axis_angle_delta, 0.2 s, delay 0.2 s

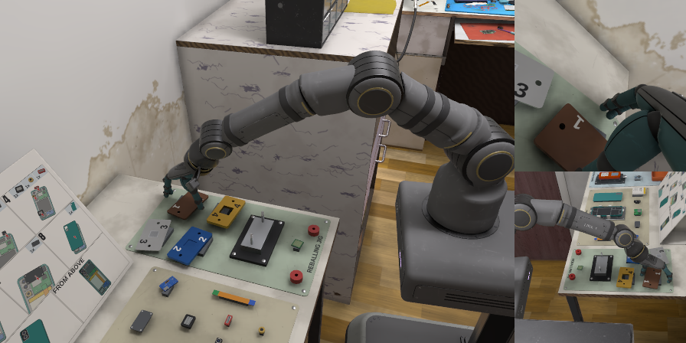R 659 36 22, 0 0 -100, 94 -33 0, 81, tips 13 -9 103, 18 89 104, 3 88 105. Base. Camera 309 728 660, 19 -78 -60, -98 -21 -4

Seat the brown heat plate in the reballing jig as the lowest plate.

position: 0.0 0.0 -0.5; rotation: -0.79 0.38 0.48 0.2; thumb: 0.0 0.5 0.0; index: 0.0 -0.3 0.1; middle: 0.0 -0.3 0.0
base: 0.0 0.0 0.0
